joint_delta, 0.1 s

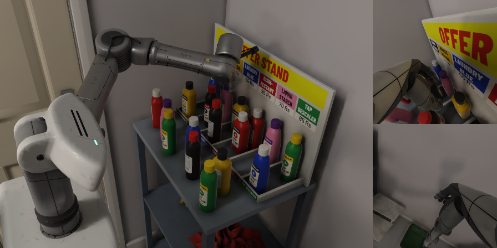R joints 16 127 16 104 120 -74 26, 488 -464 436, 0 0 -100, 100 0 0, 104, tips 9 -10 133, 25 112 135, 7 113 135, -11 113 131. L joints 99 77 -94 98 70 -93 130, 701 484 216, 25 -1 -97, -9 -100 -1, 47, tips 13 -19 134, 26 -82 136, 6 -82 135, -11 -43 70. Torso joints 653. Base. Camera 68 -439 826, 37 73 -58, 89 -45 0

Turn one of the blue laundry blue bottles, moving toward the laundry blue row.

L461549508477441573507501t500500500i500500500m500500500r500500501 B500500500
